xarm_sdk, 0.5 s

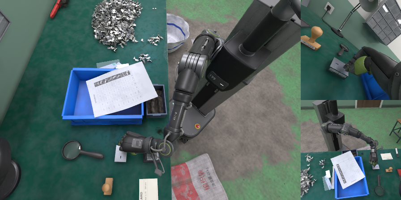R 659 -77 815, 28 -28 -92, 53 -75 39, 0, tips 17 37 114, 20 55 111, 6 50 65, -12 47 58, -26 45 54. Camera 661 17 1501, -33 -24 -91, -72 69 8
arm.set_servo_cartesian([658.8, -76.7, 815.4, 157.1, -3.5, 36.9])
arm.set_gripper_position(0)
arm.move_thumb(16.6, 37.3, 113.5)
arm.move_index(20.3, 55.4, 110.6)
arm.move_middle(6.2, 50.1, 65.0)
arm.move_ring(-11.7, 47.1, 57.9)
arm.move_little(-26.0, 44.7, 53.7)

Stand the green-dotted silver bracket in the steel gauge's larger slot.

arm.set_servo_cartesian([658.5, -77.1, 812.6, 157.2, -3.5, 36.9])
arm.move_thumb(18.2, 43.7, 111.6)
arm.move_index(20.9, 51.2, 109.6)
arm.move_middle(6.2, 50.1, 63.9)
arm.move_ring(-12.2, 47.1, 58.1)
arm.move_little(-26.0, 44.7, 52.7)
